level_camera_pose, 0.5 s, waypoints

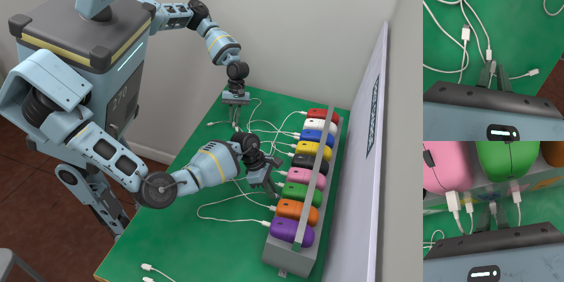R 224 865 707, 50 84 -22, -39 -1 -92, 14. L 119 890 1113, -3 92 -40, -100 1 10, 16. Base. Camera 917, 2 67 74, 100 -3 0
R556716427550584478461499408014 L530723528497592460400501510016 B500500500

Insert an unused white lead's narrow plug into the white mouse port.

R560716425550584478461499408000 L529724528497592460400501509016
